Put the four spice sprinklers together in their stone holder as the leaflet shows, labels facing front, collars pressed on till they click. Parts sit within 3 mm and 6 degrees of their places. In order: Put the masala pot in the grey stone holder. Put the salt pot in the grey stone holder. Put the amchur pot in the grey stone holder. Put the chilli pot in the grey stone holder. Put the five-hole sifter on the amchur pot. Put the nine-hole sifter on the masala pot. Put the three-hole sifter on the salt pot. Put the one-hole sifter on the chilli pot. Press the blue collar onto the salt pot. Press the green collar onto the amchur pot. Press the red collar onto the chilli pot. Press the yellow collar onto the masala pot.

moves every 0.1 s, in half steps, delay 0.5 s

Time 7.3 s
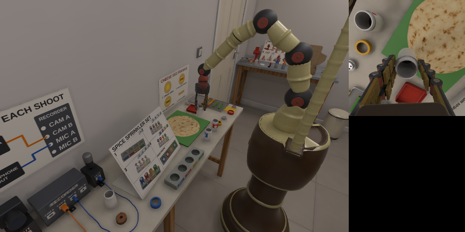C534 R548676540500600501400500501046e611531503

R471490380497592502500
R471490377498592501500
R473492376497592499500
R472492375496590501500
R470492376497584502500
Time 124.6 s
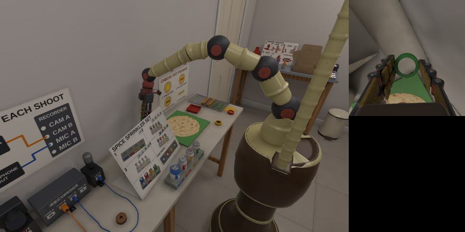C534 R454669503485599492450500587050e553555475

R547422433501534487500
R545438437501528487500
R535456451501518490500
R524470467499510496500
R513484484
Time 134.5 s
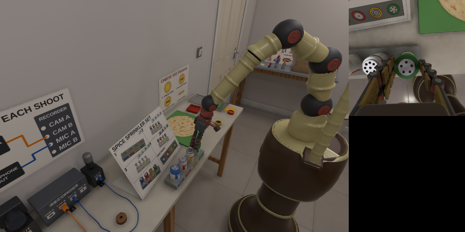C534 R533684456486598510557500582050e613537451

hold
hold
R504472499
R508446504
R518428524497500499500
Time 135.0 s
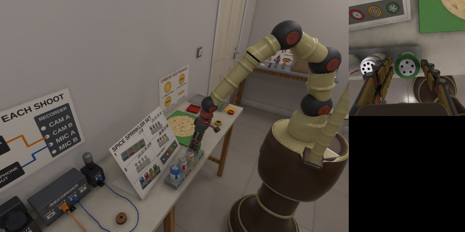C534 R533686456486598510557500582060e612537451

R536434548498500497518
R554464575494500492500
R567498590490500485500
R572516599489500483500
R572520599489500483500
R574518597494500487500
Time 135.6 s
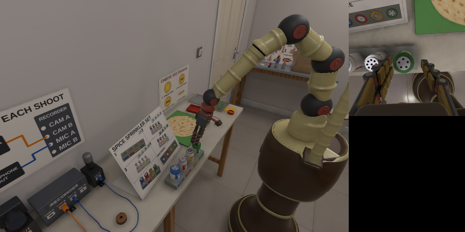C534 R536675459486599509557500582060e618532452

R575518599498500494500
R575516599501500497500
R573518600
R573518600
R573520600
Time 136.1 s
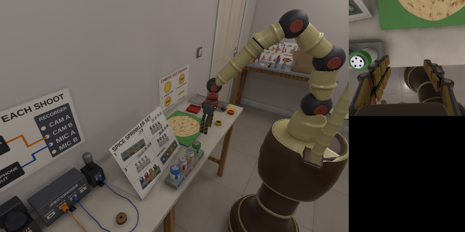C534 R553676484498600500557501582076e623529464

R572518601
R573518600
R573518600
R573520600
R573520600
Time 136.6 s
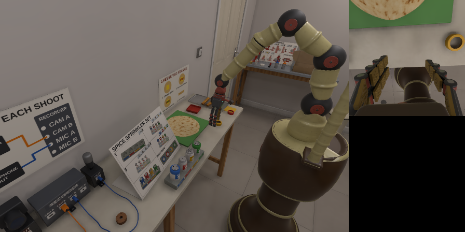C534 R571681510500600499557501582078e629530477

R573518600
R572518599
R572518599
R570520595
R566520593
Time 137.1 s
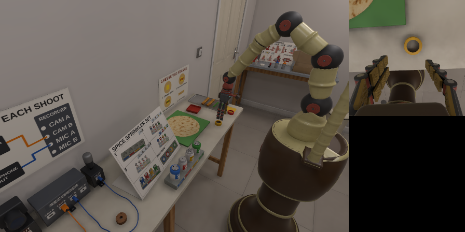C534 R590687537499600499557502582078e635533492

R561520585
R553518573
R539518551
R524516532
R512508514
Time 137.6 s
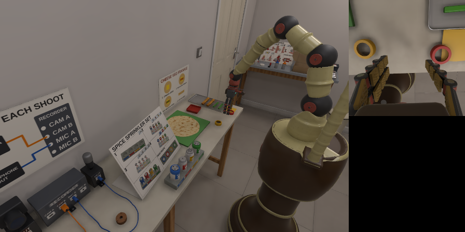C534 R608692562499600498557502582078e641538508

hold
hold
hold
hold
hold
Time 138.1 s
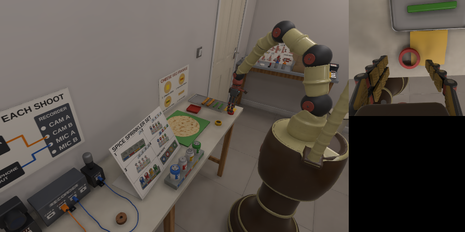C534 R618698578499600499557501582078e646545519

R498498497
hold
R499496496
hold
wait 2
R500502500500530500489
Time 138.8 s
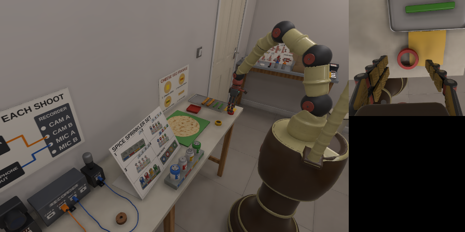C534 R618698578500600500557500582078e646545519

R501508502500560500500
R501512502500578500500
R503512501500586500500
R502510499500590500500
R500512500500584500500
R500518500503556501500
